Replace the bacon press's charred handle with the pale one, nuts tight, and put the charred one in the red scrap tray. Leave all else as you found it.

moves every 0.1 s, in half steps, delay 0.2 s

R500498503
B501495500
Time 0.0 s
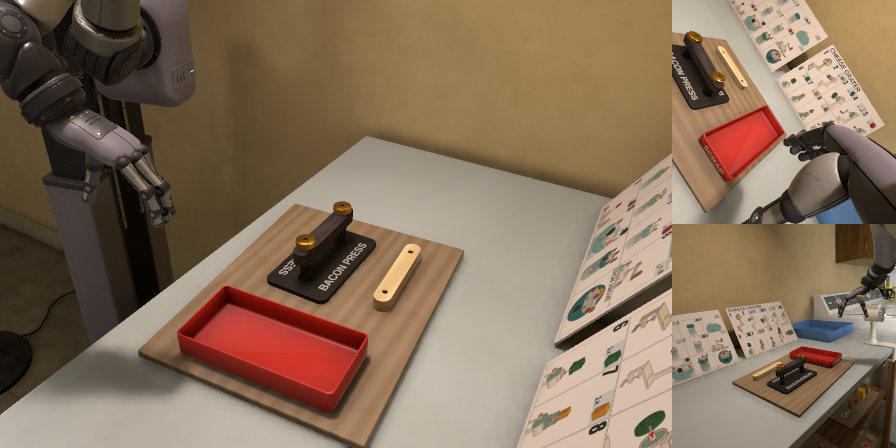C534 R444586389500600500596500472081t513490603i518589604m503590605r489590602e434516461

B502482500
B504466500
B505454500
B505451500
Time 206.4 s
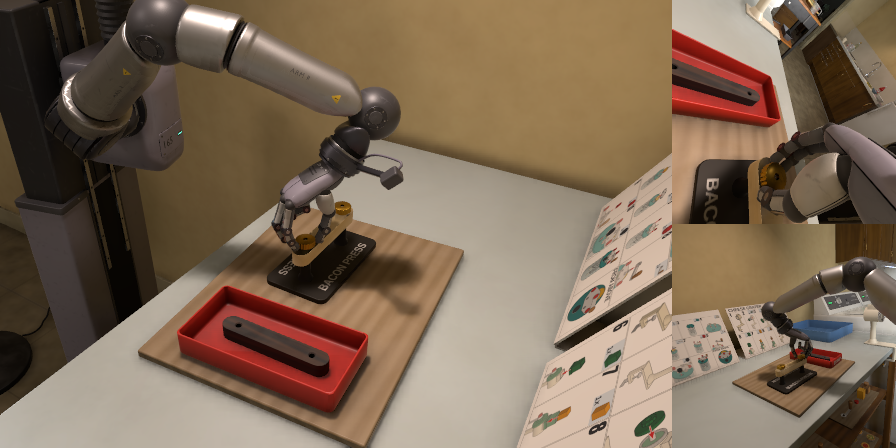C534 R494618419500600500404500471025t512520604i521557605m506558606r492536547e447550440

R497498503500358500500i500503500m500503500r500499502e417454481
R499498504500354500500t500499500r500499504e405462461
R499496504500354500500m500501499r500499504
R499498507500352500500i499501500r500499505e391484443
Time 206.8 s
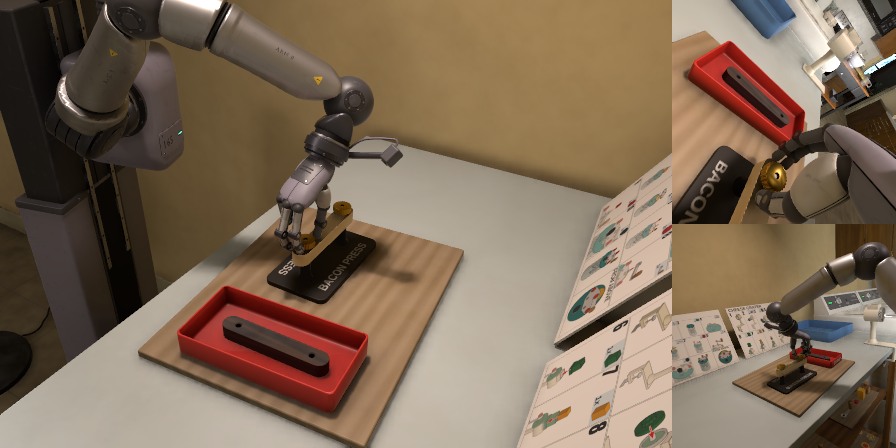C534 R494618419500600500439500421032t512517604i521561605m506562606r492536547e439543443

R499498507500354500500r500499504
R498498506500354500500r500499504e380520419
R498498506498360499500
R498498506498368499500m500499500e391570397
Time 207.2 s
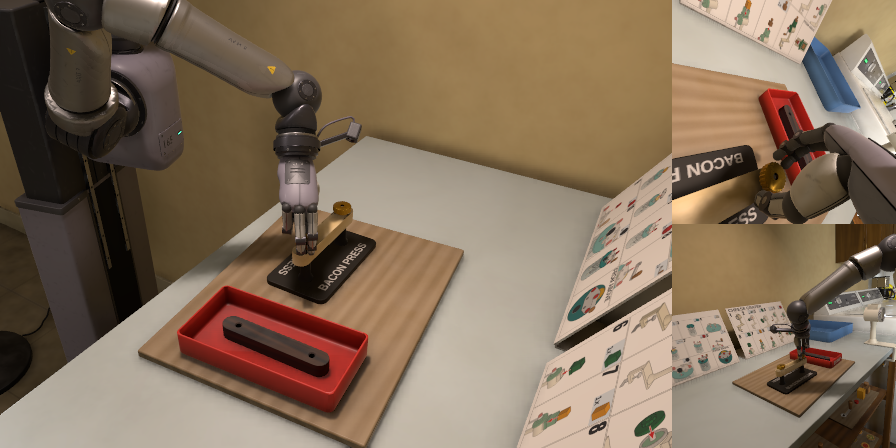C534 R493618419500600501512501401034t512516604i520563605m506563605r492534553e423539435

R498500506498376499500e397620376
R501500506498374499500e408670367
R500500503498366499500e429700379
R501500498498360499500e454694408
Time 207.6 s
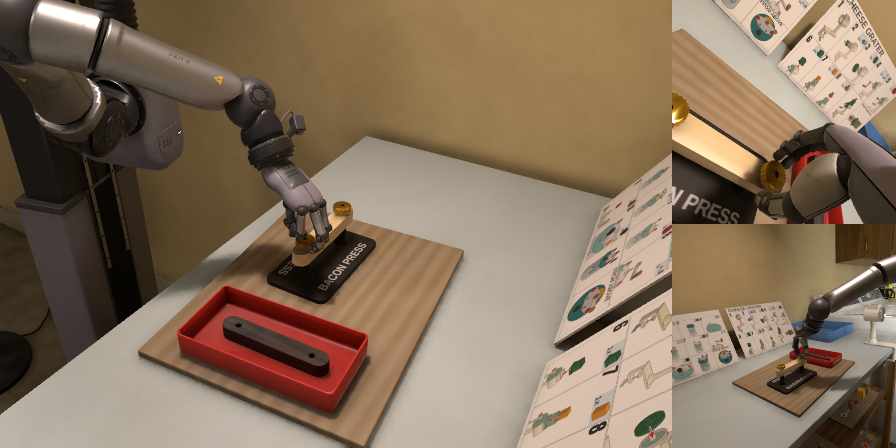C534 R493618419499600501574501433034t512516604i520563605m506563605r492533556e406547420

R498500496498356499500e483652442
R497500495498354499500
R495498493500354497500
R498496496503352497500
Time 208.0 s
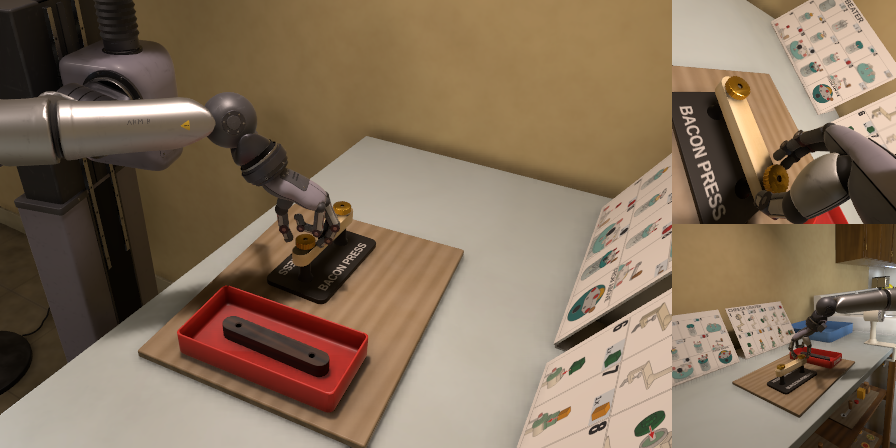C534 R493618420499600500600501498034t512516604i520563605m506562605r492533556e398575404

R501496498503352497500
R503496503503350497500
R505496504503350497500
R503496505503350497500
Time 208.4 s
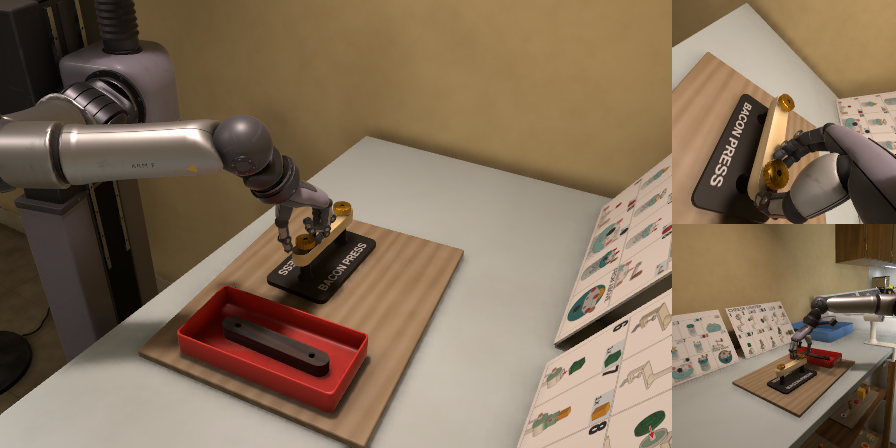C534 R492618418498600499574502567034t512516604i520563605m506563605r492533556e404577403

R502496507504358498500
R502498507504396498500
R502498507503438500500
hold
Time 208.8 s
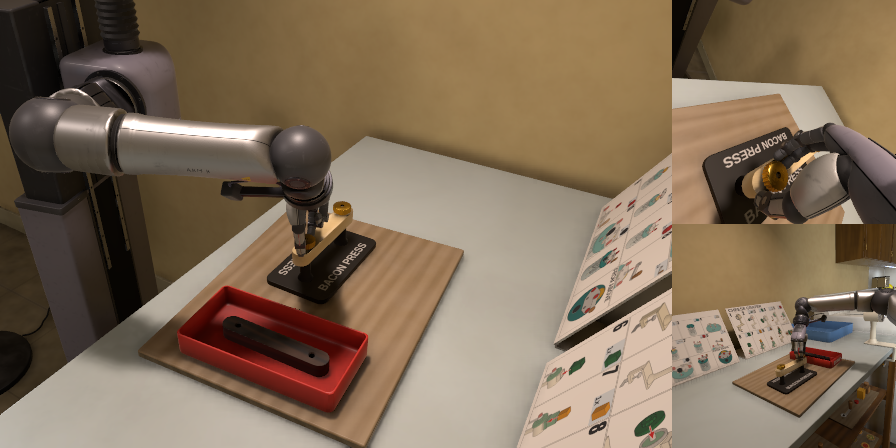C534 R493618418499600499505501600034t512516604i520563605m506563605r492533556e422573407

hold
hold
hold
R499498502500502500500t501504500i500496500m500496500
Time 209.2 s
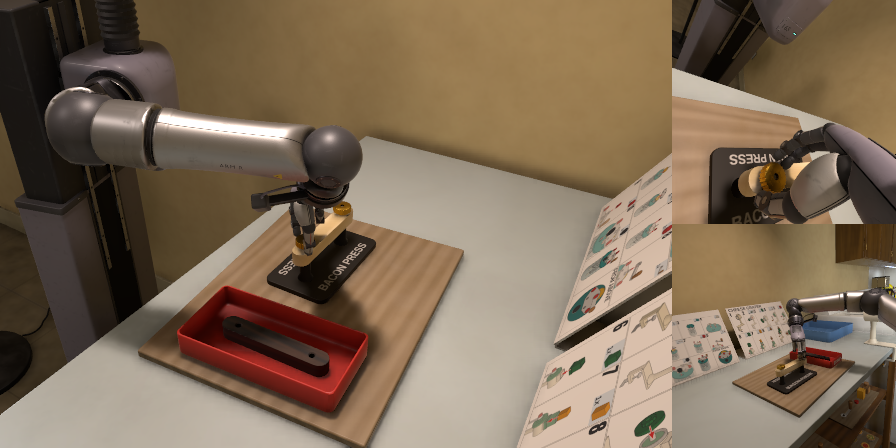C534 R493618419500600500479500598034t512516604i520563605m506563605r492533556e429572410

R499498502500504500500t501505500m500495500
R500498503500506500500i500496500m500495500
R502498501498508499500t500504500i500496500m500495500
R500498503498512499500t500499500i500496500
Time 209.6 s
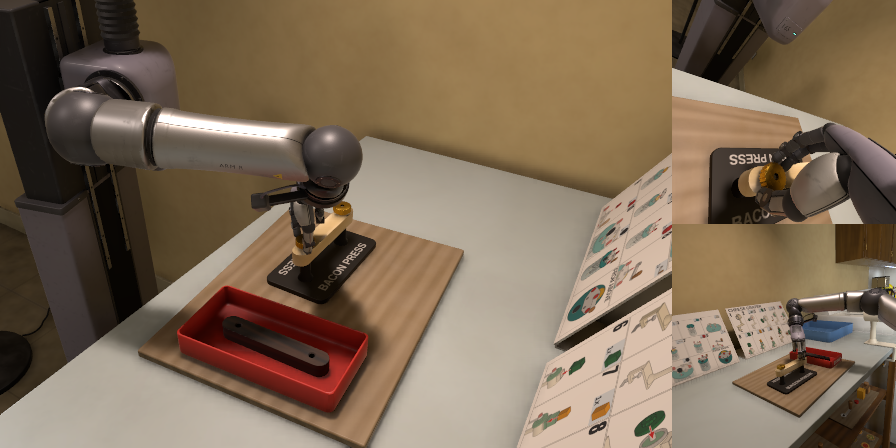C534 R493618419500600500479500598027t513519604i520559605m506559605r492533556e429572410

R500498503500522500500t500501500i500501500m500499500
R500498500500542500500t501508498i500498499m499497498r500500499e464510483
R500500500500562500500t501517496i499495498m499493497r500500497
R500498500500578500500t502520494i499491497m499491496
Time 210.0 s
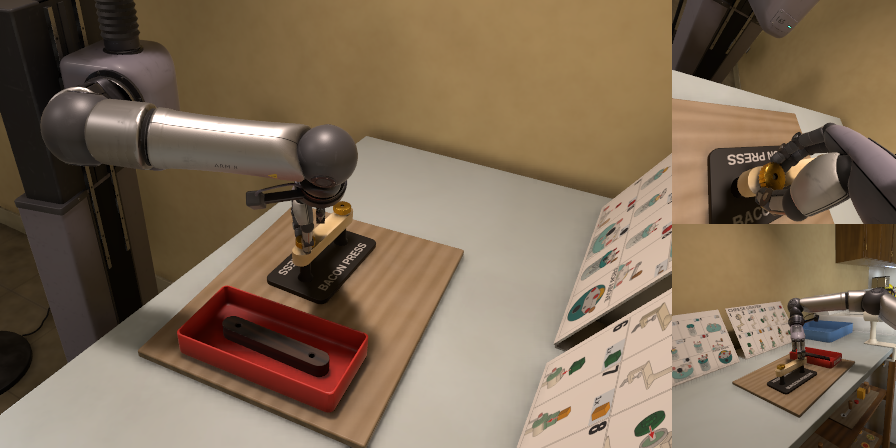C534 R493618419500600500487500599026t513519605i520557605m506557606r492533556e428572409

R499498502500586500500t502515496i499493498m500492497
R499498502501590498500t501512497i499494499m500493498r500500498
R499498502501592498500r500500498
R499498502501592498500t502514496i499493498m500492497r500500498
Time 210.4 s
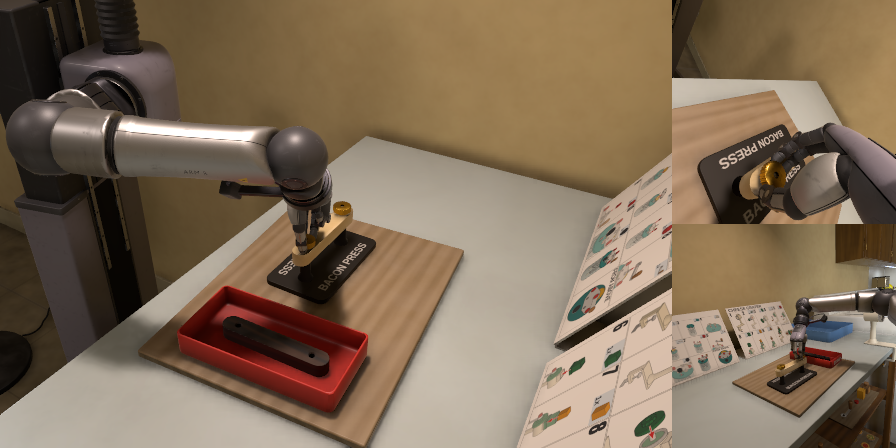C534 R493618419499600500526501597022t512522604i520557605m505557605r492533553e419574406

R499498502500590500500t502513496i499493498m500492497r500500498
R499498502500590500500t502514496i499492498m500491497r500500498
R500498503500588500500t502516495i499491498m500490497r500500498
R500498503501574498500t502517495i499490498r500501498e458524494
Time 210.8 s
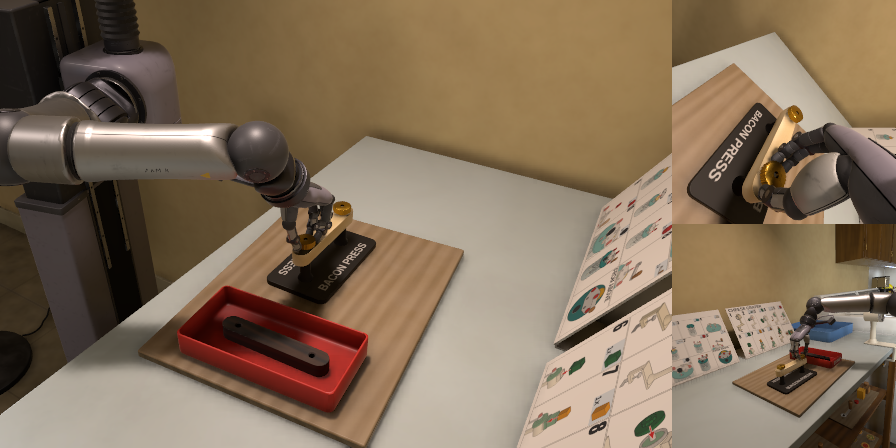C534 R493618419500600500568500574022t513522604i520557605m505557605r492534550e407576403

R500498503501556498500m499490496
R499498502501542498500t501511497i499494498m499493497
R499498502500534500500r500501499e487516497
R499498502500532500500
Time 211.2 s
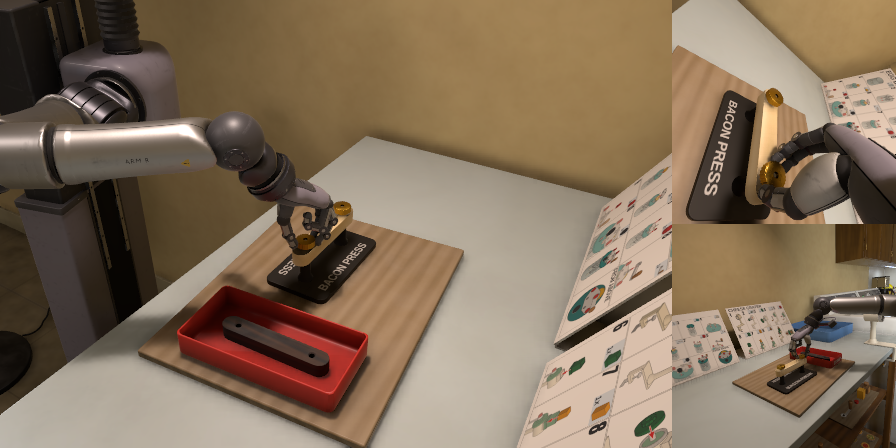C534 R493618419500600500590500543022t512522604i520556605m505557605r492534548e400579402

R499498502500534500500
R499498502500548500500e490518497
R499498502500566500500
R499498502500580500500
